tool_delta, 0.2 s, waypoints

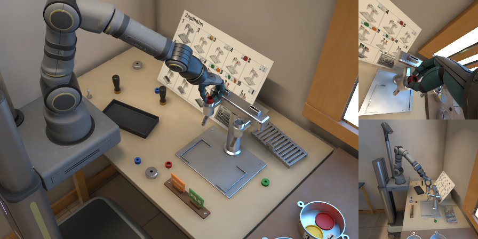R 103 934 959, 0 100 0, 96 0 29, 15, tips 12 23 104, 20 51 105, 5 51 104. Base. Camera 1198, 1 73 68, 100 -1 0

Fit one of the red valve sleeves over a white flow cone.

R500498501500500500485t500505499i499497499m500498499 B500500500
